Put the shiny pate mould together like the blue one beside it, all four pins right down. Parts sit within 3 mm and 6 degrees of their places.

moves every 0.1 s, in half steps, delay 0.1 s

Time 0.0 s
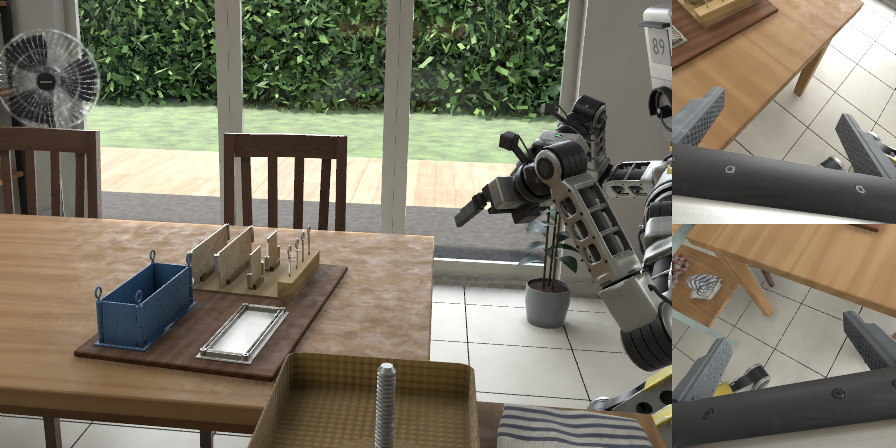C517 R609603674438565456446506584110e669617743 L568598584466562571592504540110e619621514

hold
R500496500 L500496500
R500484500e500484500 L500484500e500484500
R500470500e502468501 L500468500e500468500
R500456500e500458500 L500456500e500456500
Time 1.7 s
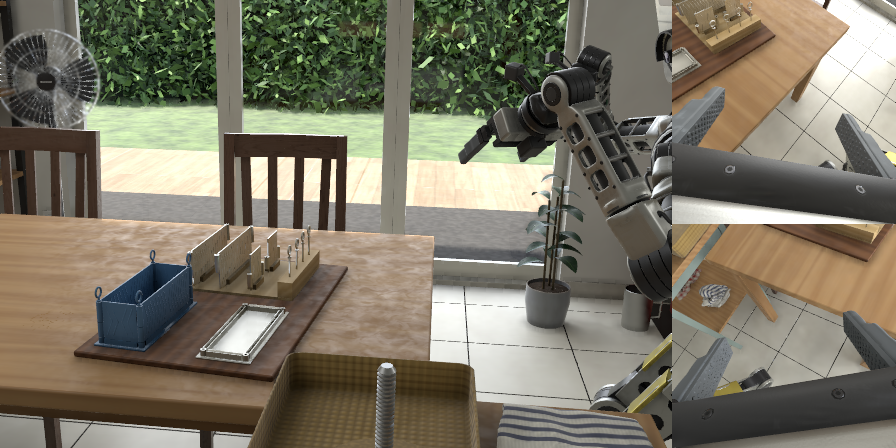C517 R609575674438565456446506584110e668589743 L568570584466562571591504540110e619593514

hold
hold
hold
hold
B501500502
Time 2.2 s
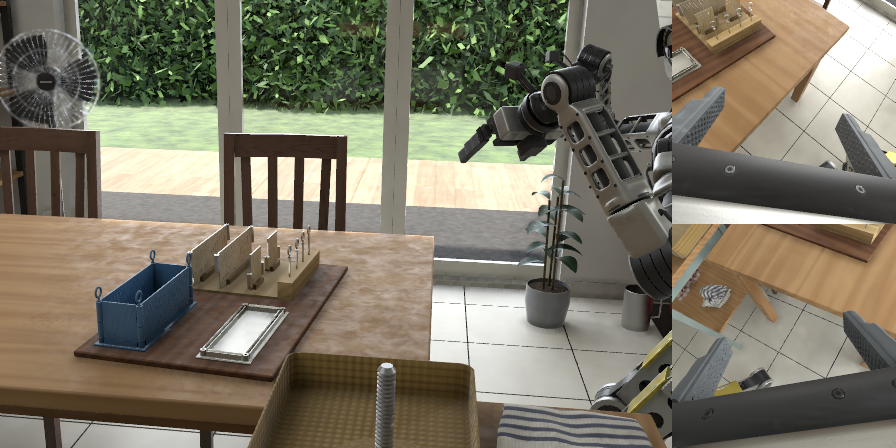C517 R609575674438565456446506584110e669589743 L568570584466562571592504540110e619593514

B505500509
B511500519
B517500529
L498500499 B522501538
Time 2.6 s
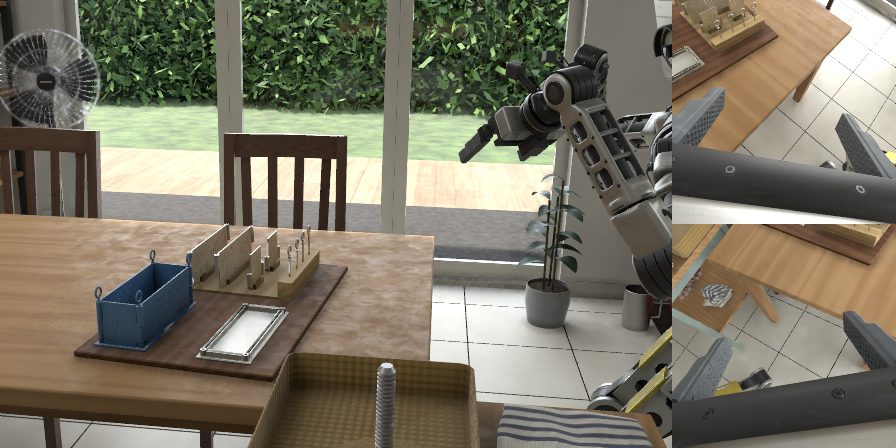C517 R605575672440565454443506582110e659589744 L567570581463562570590504544110e621593513

R498500499 B527501546
L499500497 B532502554
R498500499 B536502562
B539502568
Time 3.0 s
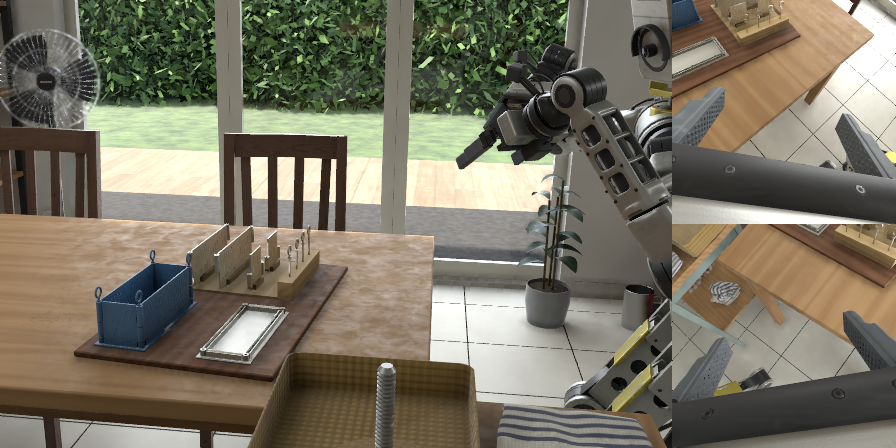C517 R587575664447565445432506573110e627589743 L563570568453562564583505556110e627593509

B542503573
L500500500 B545503577
B546504580
B547504581
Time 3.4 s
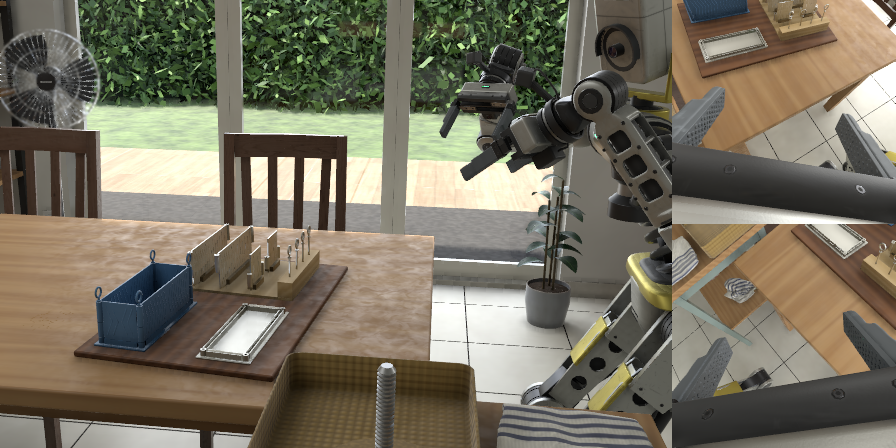C517 R563575648461565435417506556110e584589733 L561570549440562552568504573110e637594505

R501500498 B547504581
L501500498 B546503580
B545503578
B543503575
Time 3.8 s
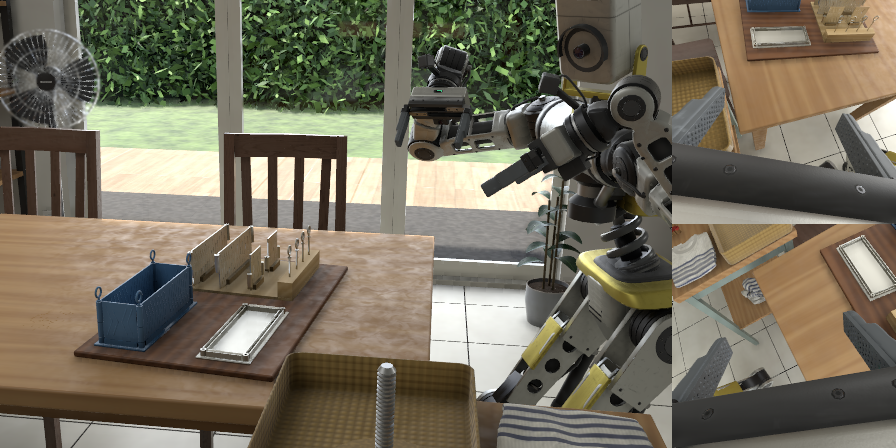C517 R541575624478565428406506534110e541589713 L563570528430562536548504587110e647594504

B540503570
B537502564
B533502557
L499500502 B529501550
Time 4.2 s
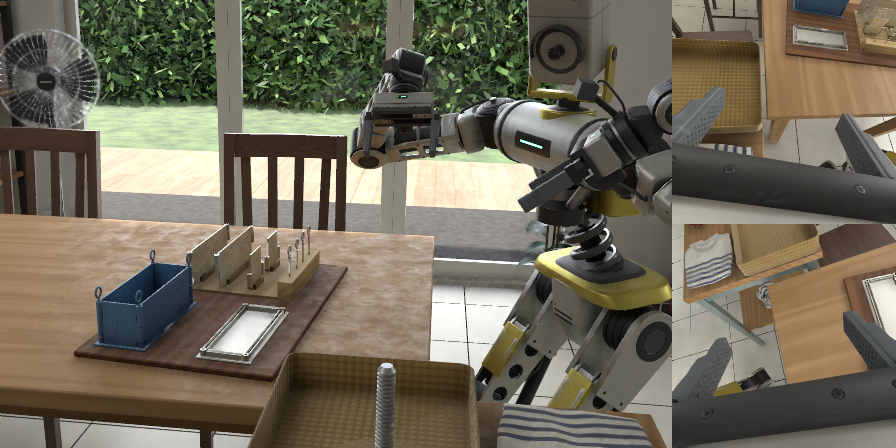C517 R528575601493565425401506514110e511589689 L569570511424562521530504595110e656594505

B524501542
R501498503 L499500502 B519501533
B513500523
B507500513
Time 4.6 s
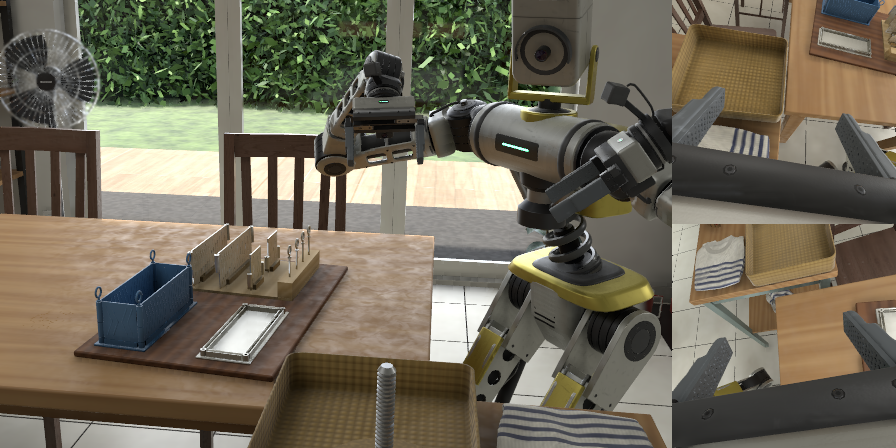C517 R522575587502565424400506503110e497589674 L574570502422562512518504598110e660594506

L499498502
R499500502
hold
hold
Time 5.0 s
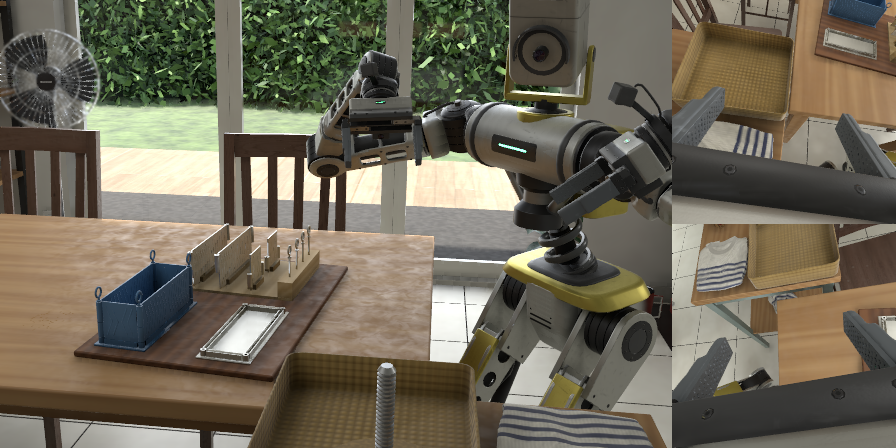C517 R522575585503565424400506501110e496589673 L575570501422562511517504598110e661593506

hold
R497502505
R492506516500500500494
R482514534500502500500
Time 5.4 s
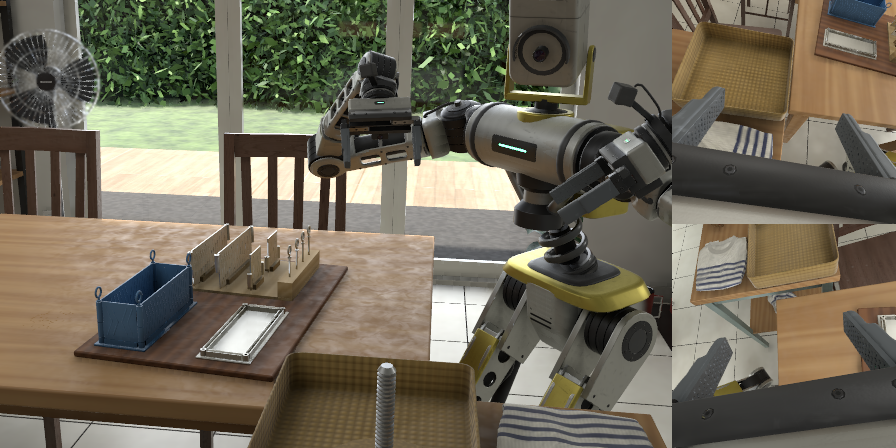C517 R521575587503565424400506501104e497590675 L575570501422562511517504598110e661593506

R474522552499504502493
R466530570499504502500
R458536582499504502494
R458536582499504502500
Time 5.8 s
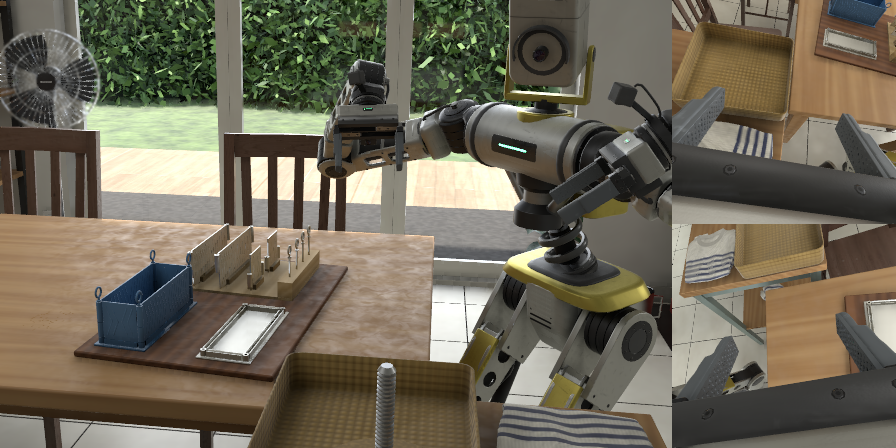C517 R514581601500565424400505504091e505594696 L575570501422562511517504598110e661593506

R462534577500504500493e580478623
R467530566500504500500e581458610
R471524557501504503500e565482569
R474522552e546534525
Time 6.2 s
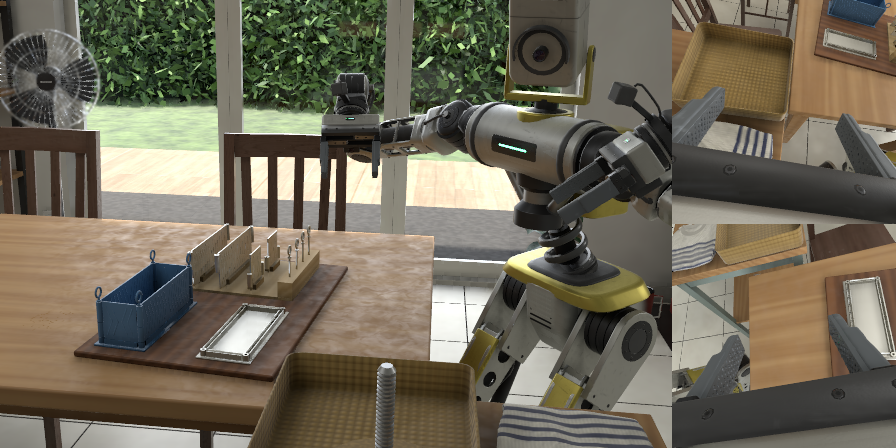C517 R507587616497564423400504507084e521590718 L575570501422562511517504598110e661593506

R470526556500504500493e541570501
R461532570500506500500
R457538584500506500493
R454542591502506501500
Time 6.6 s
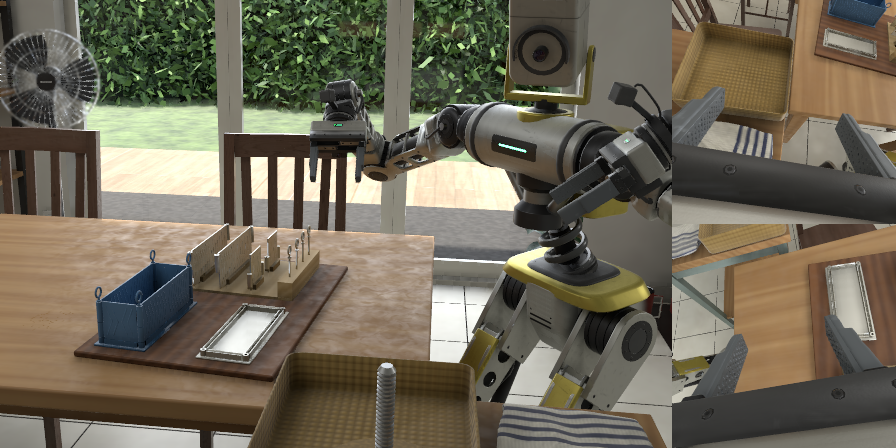C517 R499594630494564423401503510070e532606718 L575570501422562511517504598110e661593506

R454542591502506501493
R455540589502506501500
R455540589500506500493
R455540589500506500500
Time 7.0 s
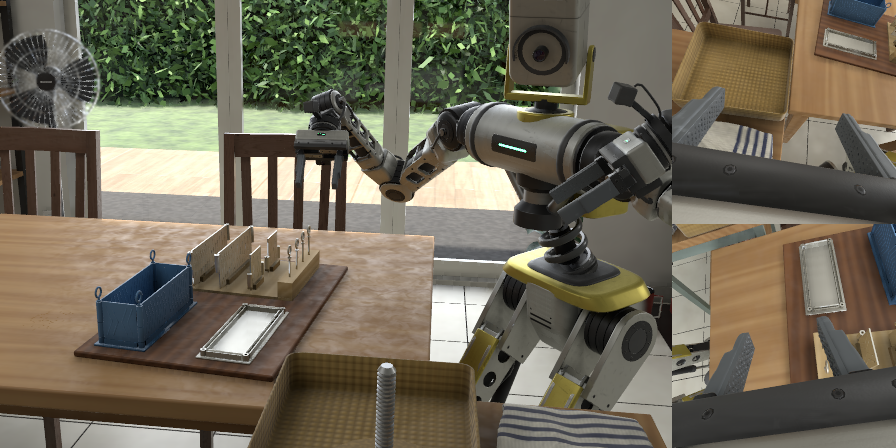C517 R489602649491563423401502514056e542615717 L575570501422562511517504598110e661593506

R455542589502506501494
R455542589502506501500e519502507
R455540589500506500493e518486519
R455540589500506500500e511482518
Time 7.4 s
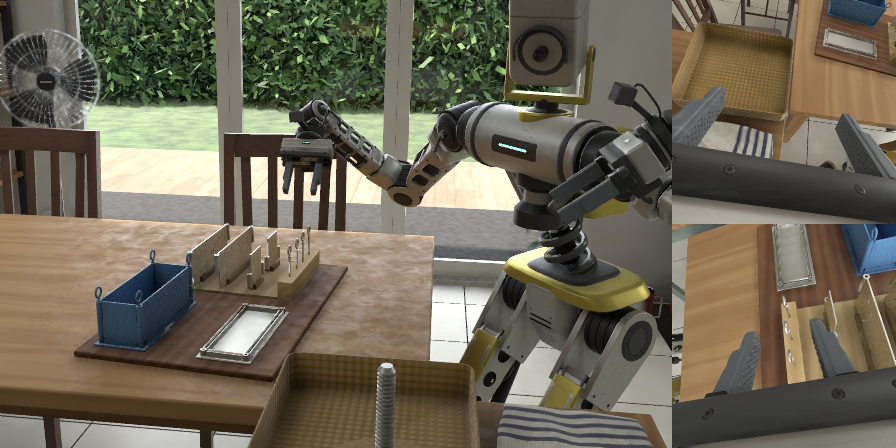C517 R479610669487563424402501518043e546615718 L575570501422562511517504598110e661593506

R456542586502506501494
R459546580502506501500
R466546568
R476544548500504500500
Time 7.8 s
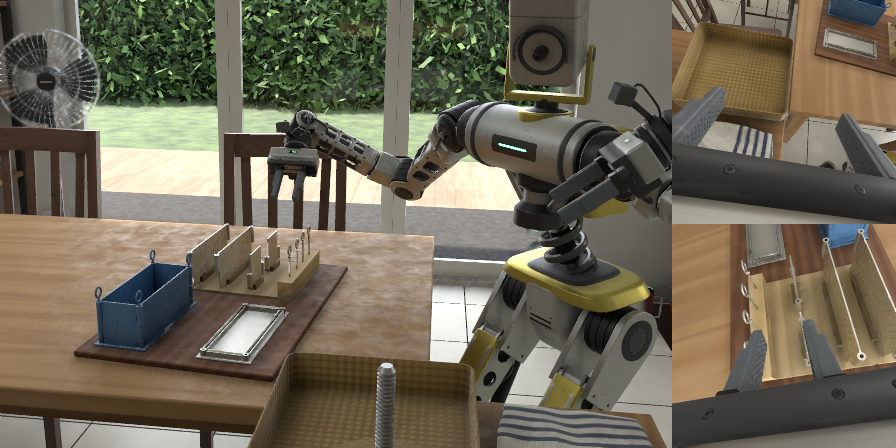C517 R471619686484563424402500521037e546613720 L575570501422562511517504598110e661593506

R485540528
R492532512
R498522504
R499512502
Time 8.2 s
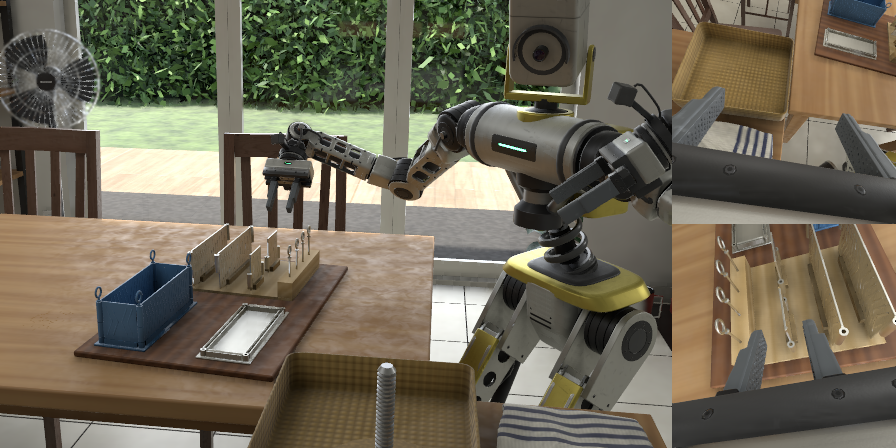C517 R469626690483563424402501522037e546613720 L575570501422562511517504598110e661593506

hold
hold
R500502496501500503497
R498506490
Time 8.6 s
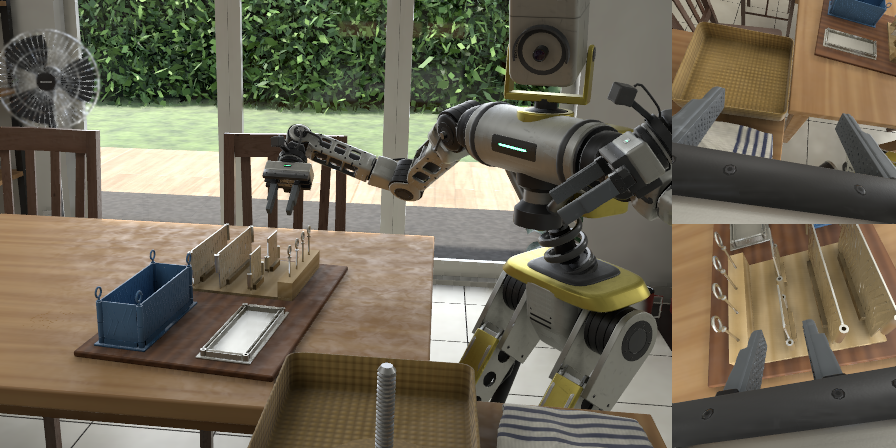C517 R468627690483563424403500522037e546614719 L575570501422562511517504598110e661593506

R497516479
R494526466
R492534455500502500500
R490538449
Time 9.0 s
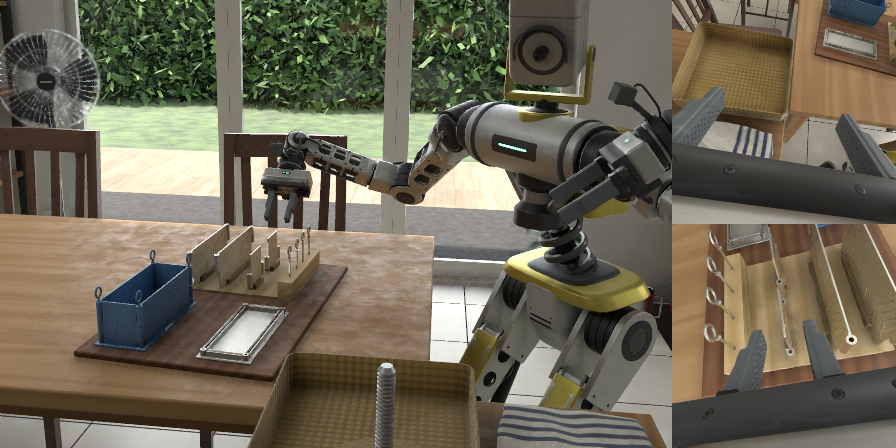C517 R467632683482563425403499523034e546616717 L575570501422562510517504598110e661593506

R490534454500502500487
R492528465500500500484
R495518478
R498512486
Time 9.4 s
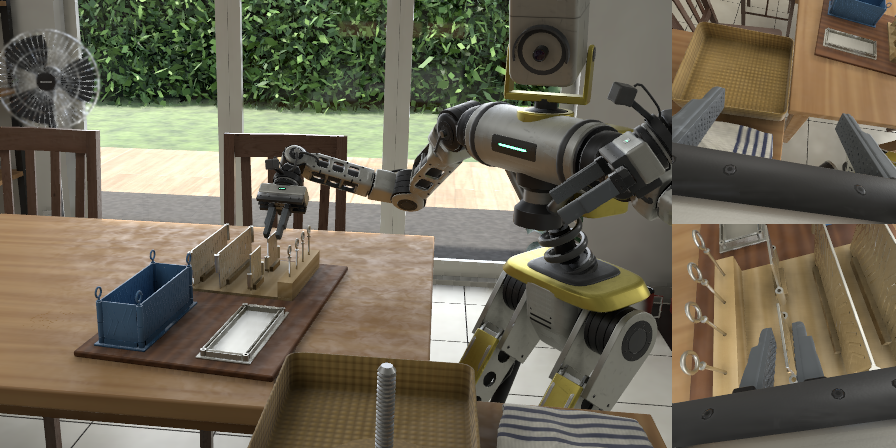C517 R466638675482564425403499523018e546619715 L575570501422562510517504598110e661593506

R499506493
R499504497
hold
hold
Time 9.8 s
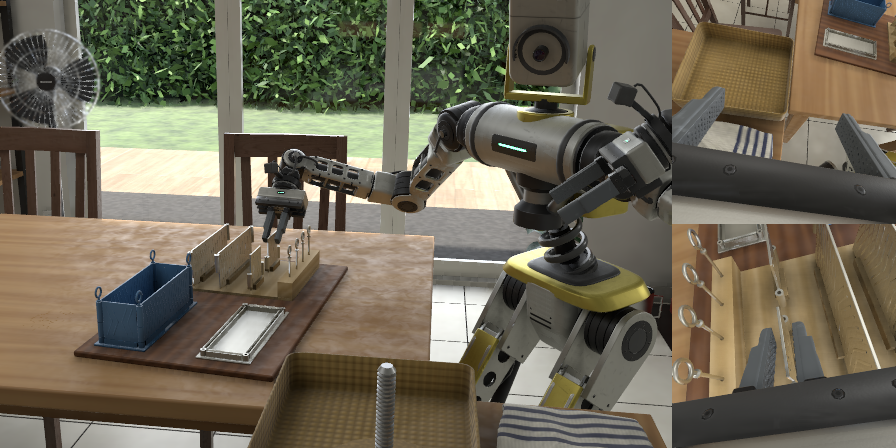C517 R465639674482563425403499523018e546620714 L575570501422562510517504598110e661593506

R500500500500500500482
hold
hold
hold
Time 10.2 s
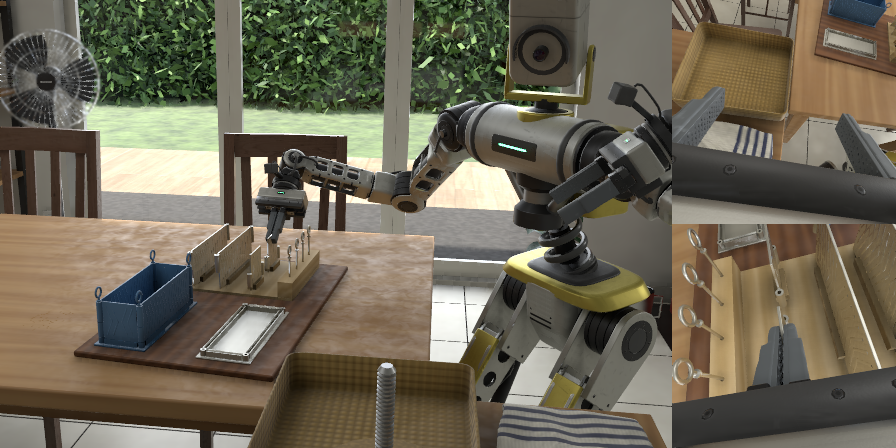C517 R465639674482563425403500523002e546620714 L575570501422562511517504598110e661593506

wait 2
R500494500
R500486500
R500468500500502500500
R497446501500506500500
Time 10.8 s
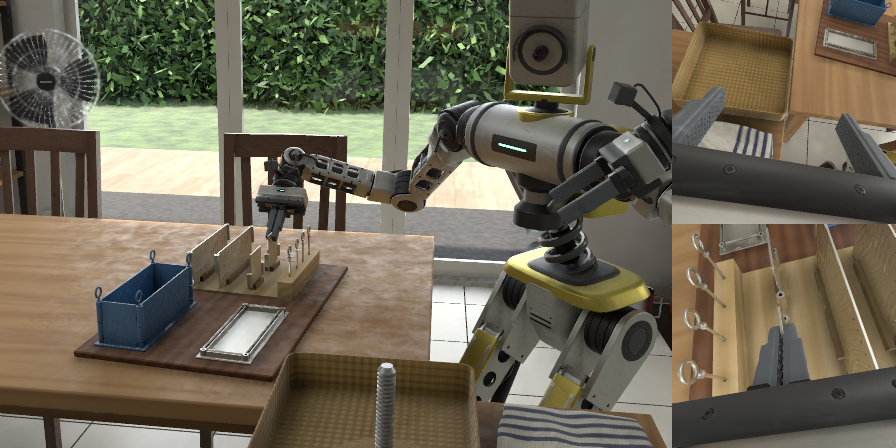C517 R465636674482564425403500523002e546619715 L575570501422562511517504598110e661593506

R496422500499514502500e497490507
R495410496499524502500e499492506
R494420475498532499500
R492438450498536499500
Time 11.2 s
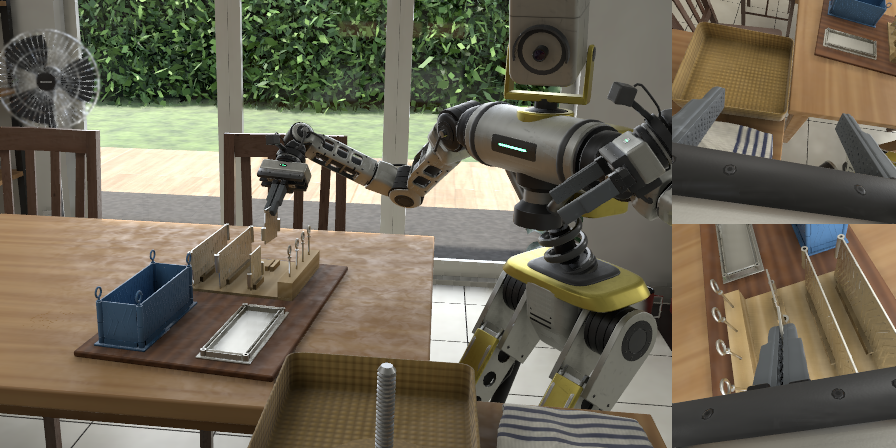C517 R464619672469563429408499539002e545617717 L575570501422562510517504598110e661593506

R489462424500536500500
R488480406500536500500
R489492400498534499500
R489496398497534501500e464502481
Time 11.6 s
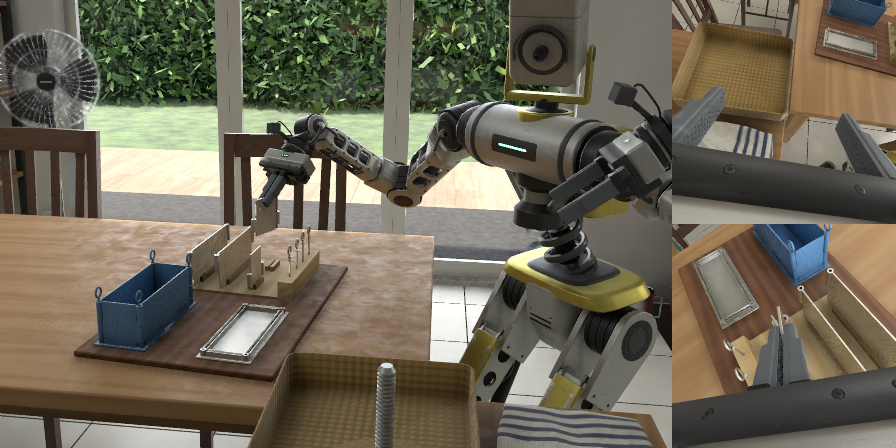C517 R462613653452564440421499562002e542616716 L575570501422562510517504598110e661593506

R488500397497534501500e449502472
R489500396498534499500e436502457
R489502398500534500500e428508436
R489504400500534500500e429520410
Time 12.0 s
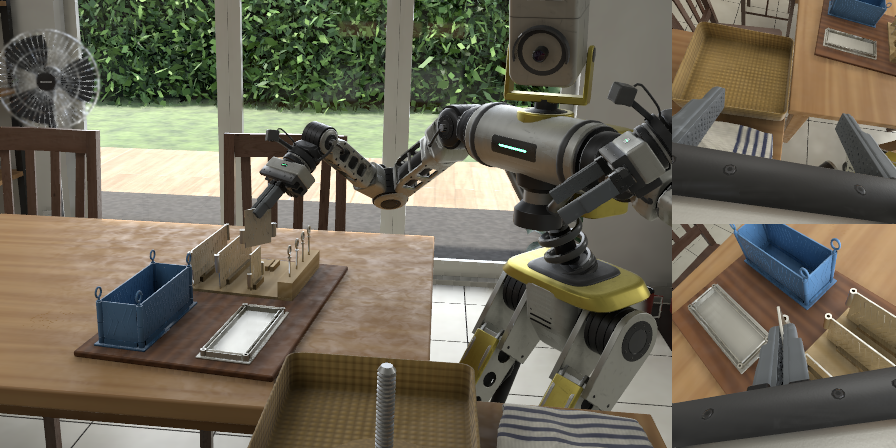C517 R460613631438563453439499579002e529617706 L575570501422562510517505598110e661593506

R489506400498534499500e436530389
R490508401498532499500e446526378
R494510412500530500500e454508400
R496510423500526500500e446468440
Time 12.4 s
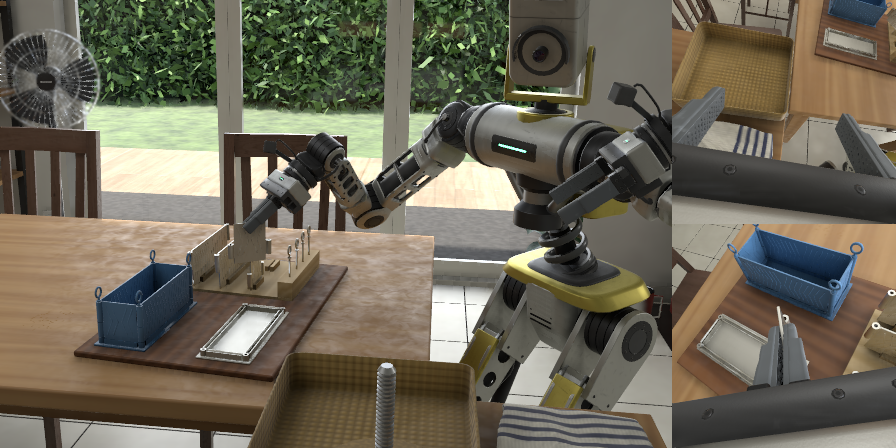C517 R458615610429563469460500592002e517622683 L575570501422562510517504599110e661593506

R495512429500522500500e432432466
R493518429498524499500e427416462
R494522427498526499500e437422440
R494524418501528498500e452436412
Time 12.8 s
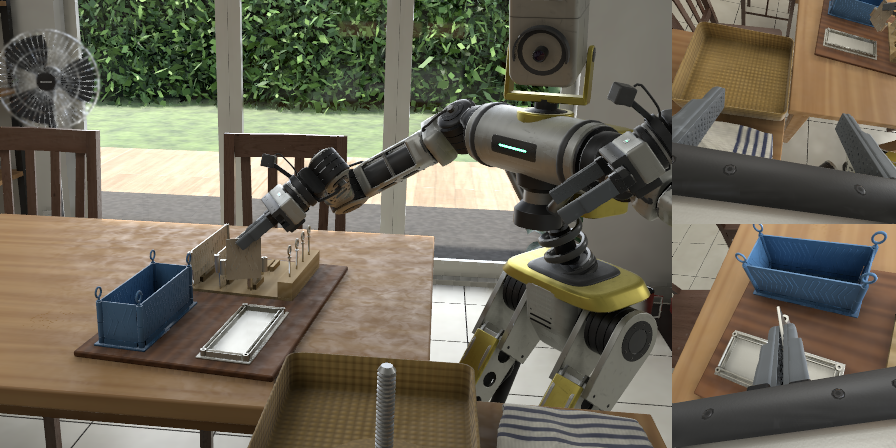C517 R457618595424563483478500598002e503607673 L575570501422562510517504598110e661593506

R495526410501530498500e470448387
R496526403498532499500e488456373
R496526403498532499500e504458367
R497526406500530500500e517452363
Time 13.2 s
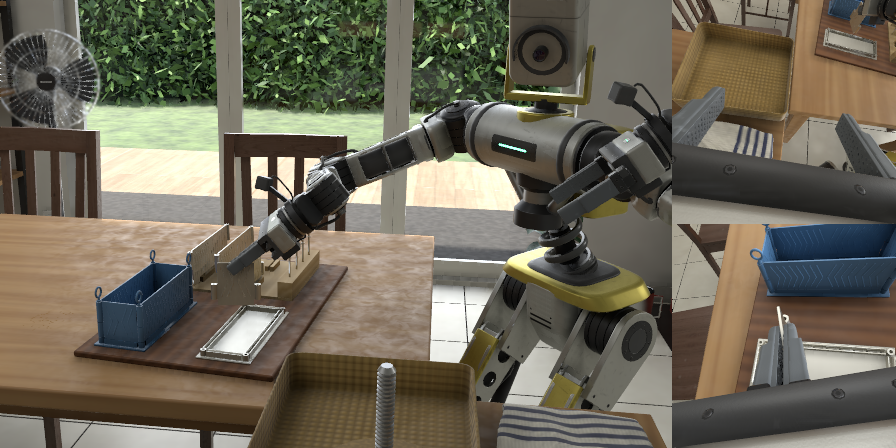C517 R455624575423563501502500600002e500596646 L575570501422562510517505598110e661593506

R497524411500528500500e532450367
R499524425498524499500e543460383
R500526443498520499500e550474406
R501526463499512497500e541486431
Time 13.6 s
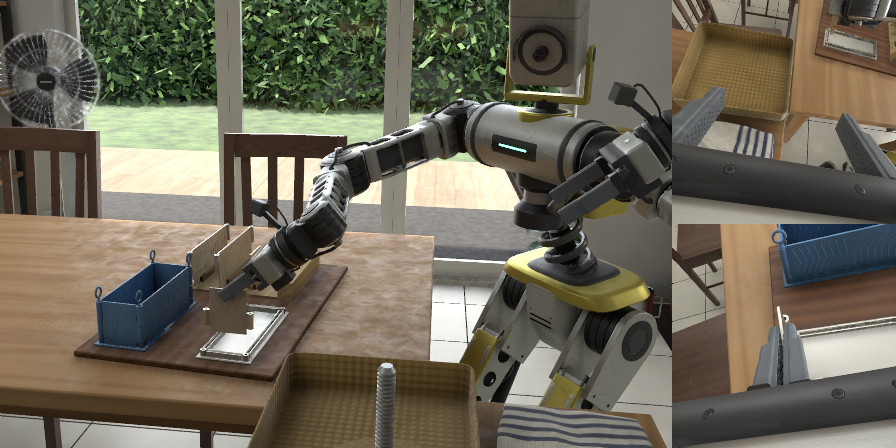C517 R454629559424562516521500598002e509587621 L575570501422562510517504598110e661593506

R503524479499504497500e525496465
R502518492e508500486
R501512498e502498496
Re499496497
